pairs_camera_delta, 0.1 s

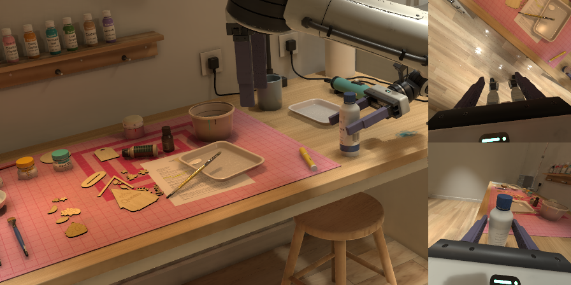R 334 -47 1513, -87 45 -19, -37 -34 87, 70. L 73 -95 1056, 9 91 40, 30 -40 86, 88. Camera 678, -9 -91 -40

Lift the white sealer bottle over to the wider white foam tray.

R: position x=+0 y=+0 z=+0 grip=-25 | L: grip=-32
